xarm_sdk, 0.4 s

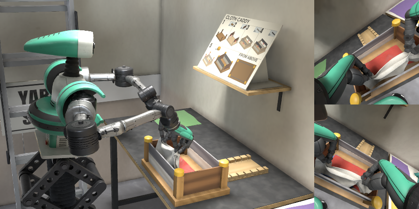R 392 -361 991, -6 18 -98, 100 0 -6, 0, tips 15 38 125, 25 49 125, 6 49 126, -10 43 56, -22 42 51. L 398 -210 967, -18 -13 -98, -98 2 17, 0, tips 9 -41 124, 23 -44 124, 6 -57 124, -10 -43 56, -22 -42 51. Base. Camera -215 -1569 1660, 37 87 -34, 92 -38 2
right.set_servo_cartesian([392.4, -361.3, 990.5, -176.6, -10.2, 89.7])
right.set_gripper_position(0)
right.move_thumb(15.2, 38.4, 125.2)
right.move_index(24.8, 49.0, 125.3)
right.move_middle(6.2, 48.9, 126.2)
right.move_ring(-10.1, 42.7, 55.5)
right.move_little(-22.1, 42.0, 50.6)
left.set_servo_cartesian([398.2, -210.4, 966.8, 169.9, -7.4, -90.0])
left.set_gripper_position(0)
left.move_thumb(9.2, -41.2, 124.1)
left.move_index(23.3, -44.2, 123.6)
left.move_middle(6.0, -56.9, 124.2)
left.move_ring(-10.0, -43.3, 55.9)
left.move_little(-21.8, -42.2, 50.7)
base.move(0.0, 0.0, 0.0)

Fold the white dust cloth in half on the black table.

right.set_servo_cartesian([379.9, -359.9, 986.4, -176.5, -10.3, 89.7])
right.move_thumb(21.0, 81.3, 100.6)
right.move_index(17.0, 29.0, 114.6)
right.move_middle(3.7, 27.8, 111.8)
right.move_ring(-10.1, 42.6, 55.8)
right.move_little(-21.7, 42.1, 50.5)
left.set_servo_cartesian([387.7, -212.3, 948.0, 166.2, -7.2, -89.9])
left.move_thumb(16.6, -61.4, 116.2)
left.move_index(20.6, -38.2, 121.0)
left.move_middle(5.5, -48.9, 121.1)
left.move_ring(-10.1, -43.4, 55.8)
left.move_little(-21.3, -42.1, 50.8)
base.move(-0.1, -0.2, 0.0)
